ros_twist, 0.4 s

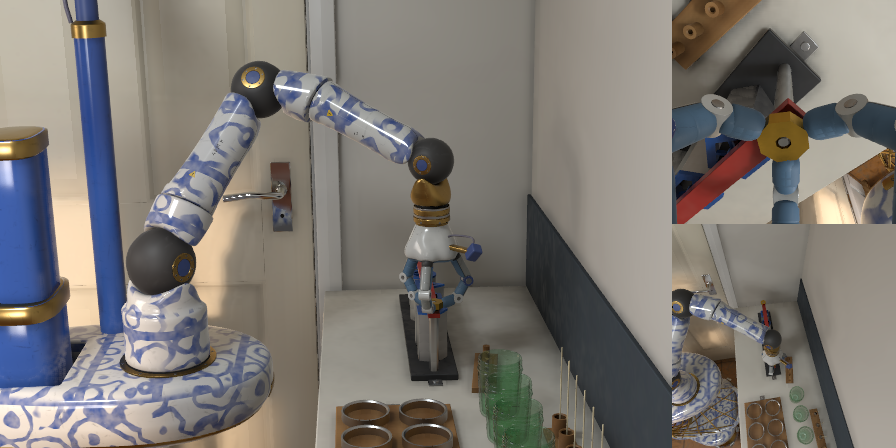R 504 25 122, 1 0 -100, -97 -22 -1, 26, tips 0 -21 132, 19 10 132, -16 11 131. Base. Camera 361 -1640 720, -1 97 -26, 100 0 -3

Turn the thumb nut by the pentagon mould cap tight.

twist: {linear: {x: 0.000, y: 0.001, z: 0.000}, angular: {x: 0.00, y: 0.00, z: -0.04}}
gripper: {position: 0.033}
thumb: {thumb_x: 0.000, thumb_y: -0.015, thumb_z: 0.003}
index: {index_x: 0.015, index_y: 0.007, index_z: 0.003}
middle: {middle_x: -0.013, middle_y: 0.010, middle_z: 0.003}
cmd_vel: {linear: {x: 0.000, y: 0.000}, angular: {z: 0.000}}
